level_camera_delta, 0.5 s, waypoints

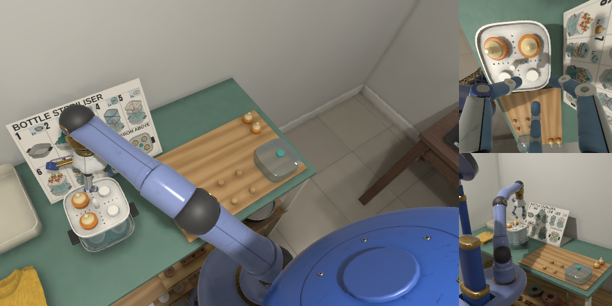R -248 863 466, -1 100 1, 5 -1 100, 51, tips 0 -34 146, 29 17 146, -29 17 146. Base. Camera 1111, 12 82 55, 99 -14 0

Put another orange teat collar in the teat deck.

R661502624500478500499t500500500i500500500m500500500 B500500500
